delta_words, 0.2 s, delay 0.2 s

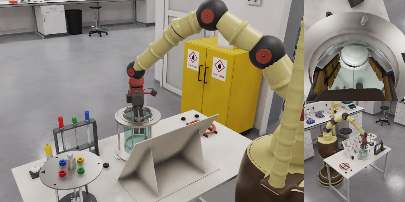R -64 668 1195, 1 100 -2, -19 3 98, 85. Base. Camera 810, 0 41 91, 100 -1 0

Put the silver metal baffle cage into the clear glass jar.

R down 6 tipaway 0 open 4 B500500500
